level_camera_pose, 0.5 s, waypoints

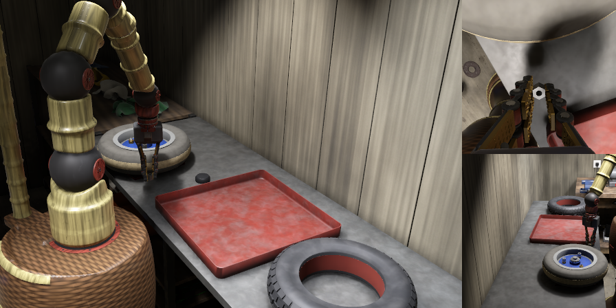R -254 774 1507, 0 100 -1, 98 0 19, 16. Base. Camera 849, 1 42 91, 100 -3 0
R437694627500600499598500519016 B500500500

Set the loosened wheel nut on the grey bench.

R436707626500600500600500494000
